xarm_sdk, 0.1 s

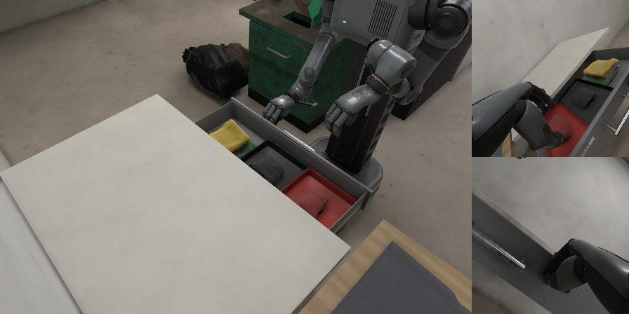R 405 -132 56, 72 1 -70, 70 1 72, 0, tips 17 41 123, 24 53 124, 6 48 123, -13 51 121. L 429 150 264, 10 -4 -99, -94 33 -10, 51, tips 17 -13 124, 27 -80 125, 6 -80 125, -16 -80 121. Base. Camera 1177 485 953, -46 -49 -74, -72 69 0
right.set_servo_cartesian([405.5, -132.4, 55.8, 134.1, -0.1, 90.8])
right.set_gripper_position(0)
right.move_thumb(16.9, 41.0, 123.3)
right.move_index(24.0, 53.0, 124.4)
right.move_middle(5.6, 48.3, 122.8)
right.move_ring(-12.9, 51.3, 120.8)
left.set_servo_cartesian([428.9, 149.9, 263.6, -174.1, -0.1, -109.6])
left.set_gripper_position(447)
left.move_thumb(16.7, -13.2, 123.6)
left.move_index(26.6, -80.0, 124.6)
left.move_middle(5.6, -80.4, 124.7)
left.move_ring(-15.6, -80.2, 121.0)
base.move(0.0, 0.0, 0.0)

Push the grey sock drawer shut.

right.set_servo_cartesian([418.9, -133.4, 54.7, 134.3, -0.1, 90.9])
right.move_thumb(17.4, 43.7, 122.3)
right.move_index(24.0, 50.4, 123.5)
right.move_middle(5.6, 52.4, 123.9)
right.move_ring(-13.4, 51.2, 120.8)
left.set_servo_cartesian([430.0, 149.4, 263.1, -174.2, -0.1, -109.6])
left.set_gripper_position(449)
left.move_thumb(16.8, -13.5, 123.6)
left.move_index(26.5, -80.0, 124.7)
left.move_middle(5.6, -80.0, 124.7)
left.move_ring(-15.5, -80.1, 121.0)
base.move(0.1, 0.0, 0.0)
